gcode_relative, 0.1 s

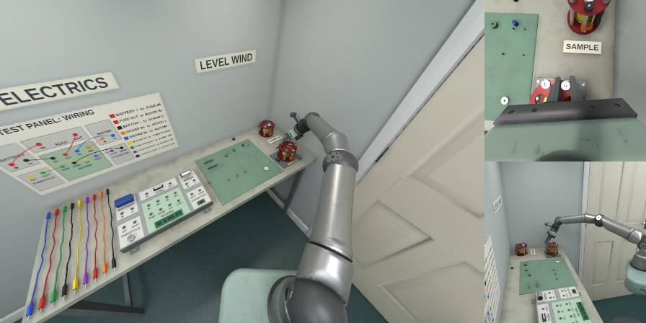R 827 -84 102, 39 37 -84, 69 -72 0, 16. Head 2 45. Camera 13 154 719, 70 3 -71, 4 -100 0

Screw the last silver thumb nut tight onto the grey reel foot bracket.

G91 G1 X0.3 Y0.5 Z-0.6 A0.0 B0.0 C-10.2 S0.4
